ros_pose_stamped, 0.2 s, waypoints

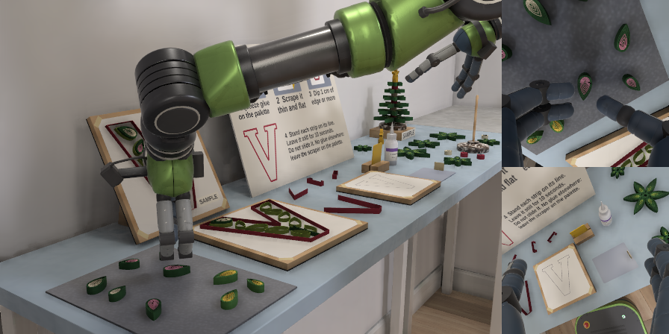R 446 -188 205, 63 5 -78, -22 -95 -24, 126, tips 0 -75 146, 12 74 147, -12 74 147. L 434 503 39, 6 -4 -100, 85 -52 8, 21, tips 0 20 129, 12 -19 131, -12 -18 130. Base. Camera -153 919 330, 70 -67 -24, -69 -72 -1
right_pose: {position: {x: 0.4461, y: -0.1878, z: 0.2050}, orientation: {x: -0.931, y: 0.144, z: -0.326, w: 0.078}}
right_gripper: {position: 0.1261}
right_thumb: {thumb_x: 0.0000, thumb_y: -0.0749, thumb_z: 0.1456}
right_index: {index_x: 0.0115, index_y: 0.0736, index_z: 0.1467}
right_middle: {middle_x: -0.0115, middle_y: 0.0736, middle_z: 0.1467}
left_pose: {position: {x: 0.4342, y: 0.5028, z: 0.0387}, orientation: {x: 0.871, y: 0.491, z: 0.018, w: 0.034}}
left_gripper: {position: 0.0209}
left_thumb: {thumb_x: 0.0000, thumb_y: 0.0196, thumb_z: 0.1293}
left_index: {index_x: 0.0115, index_y: -0.0187, index_z: 0.1309}
left_middle: {middle_x: -0.0115, middle_y: -0.0182, middle_z: 0.1304}
base: {forward: 0.0000, left: 0.0000, turn_left: 0.000}

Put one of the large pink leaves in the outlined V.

right_pose: {position: {x: 0.4461, y: -0.1878, z: 0.2050}, orientation: {x: -0.931, y: 0.144, z: -0.326, w: 0.079}}
left_pose: {position: {x: 0.4348, y: 0.5030, z: 0.0379}, orientation: {x: 0.871, y: 0.491, z: 0.017, w: 0.034}}
left_gripper: {position: 0.0210}
left_thumb: {thumb_x: 0.0000, thumb_y: 0.0190, thumb_z: 0.1299}
left_index: {index_x: 0.0115, index_y: -0.0182, index_z: 0.1308}
left_middle: {middle_x: -0.0115, middle_y: -0.0183, middle_z: 0.1303}
base: {forward: 0.0000, left: -0.0001, turn_left: 0.000}
